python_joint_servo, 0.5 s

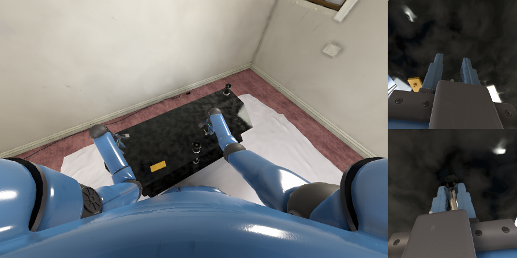R joints -9 32 47 0 -78 71, 600 -130 459, 0 0 -100, -88 -48 0, 19. L joints 36 9 100 0 -109 60, 410 450 563, 0 0 -100, 100 9 0, 32. Torso joints 407. Base. Head 0 58. Camera 99 0 1318, 52 0 -85, 0 -100 0
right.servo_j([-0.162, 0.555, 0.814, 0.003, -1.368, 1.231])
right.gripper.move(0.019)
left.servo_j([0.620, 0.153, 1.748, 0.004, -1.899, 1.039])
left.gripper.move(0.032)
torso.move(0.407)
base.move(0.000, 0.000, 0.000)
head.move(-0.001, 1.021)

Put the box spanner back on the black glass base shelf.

right.servo_j([-0.162, 0.566, 0.782, 0.003, -1.348, 1.230])
right.gripper.move(0.044)
head.move(0.001, 1.021)
